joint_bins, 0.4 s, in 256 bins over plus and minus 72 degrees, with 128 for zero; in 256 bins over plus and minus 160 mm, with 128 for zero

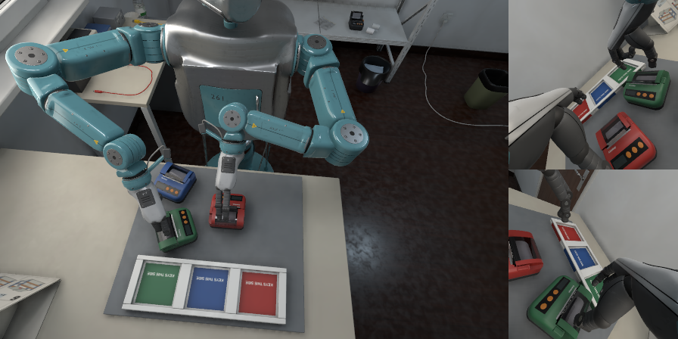R joints 118 42 -118 110 68 -44 53, 542 -142 125, 0 0 -100, 89 45 0, 40, tips 15 9 125, 15 84 125, 6 43 74. L joints 92 19 -82 121 47 -103 94, 457 21 152, 4 0 -100, -100 0 -4, 96, tips 14 35 108, 21 -129 108, 4 -128 110. Torso joints 270. Base. Camera 789 97 830, -52 0 -85, -7 100 4

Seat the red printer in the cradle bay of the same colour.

128 128 128 128 128 128 128 104 128 128 128 128 128 128 128 128 128 126 128 126 128 125 129 128 255 129 126 129 128 131 130 128 129 129 128 128 128 128
